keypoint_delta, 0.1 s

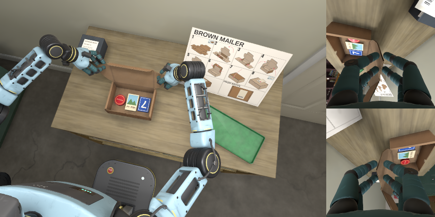R 3 840 382, -43 86 28, -44 7 -89, 12, tips 19 -14 130, 19 14 130, -19 13 130, -19 -14 130. L -278 839 435, 50 86 11, -9 -8 99, 7, tips 19 13 130, 19 -10 129, -19 -11 129, -19 10 129. Base. Camera 1840, 0 96 27, 100 0 0

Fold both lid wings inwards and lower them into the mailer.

R494509500497501495501500503t500499501i500501501m500502501r500499501 L505509497500499505501500496t500502501i500495502m500496502r500505502 B500500500
